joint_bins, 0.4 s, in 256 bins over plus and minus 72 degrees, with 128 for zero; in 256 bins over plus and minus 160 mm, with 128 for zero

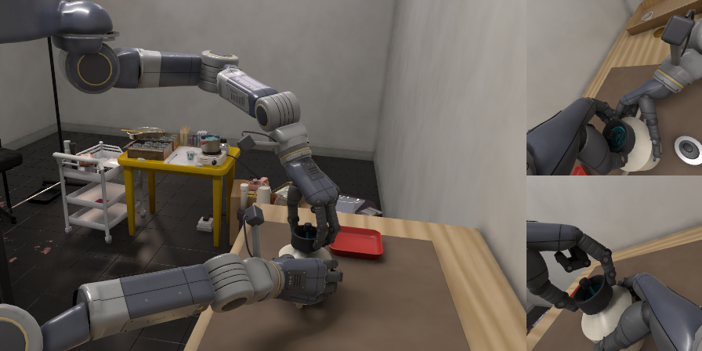R joints 30 41 -83 74 75 -15 39, 554 92 924, -4 91 -42, 100 4 0, 94, tips 15 -7 124, 21 103 125, 4 101 126, -13 99 122, -28 96 107. L joints 41 84 -96 90 75 -49 15, 554 99 984, -1 1 -100, -79 62 1, 50, tips 13 -14 124, 24 -79 125, 6 -79 125, -10 -41 59, -22 -41 53. Torso joints 628. Base. Camera 579 -669 1388, -14 92 -36, 99 16 5

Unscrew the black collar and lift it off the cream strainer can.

128 128 128 127 130 129 126 208 128 127 128 128 128 128 128 128 128 128 128 128 128 128 128 114 127 127 136 85 91 220 95 128 137 130 128 124 129 128 125 129 128 127 126 128 127 126 130 128 128 128
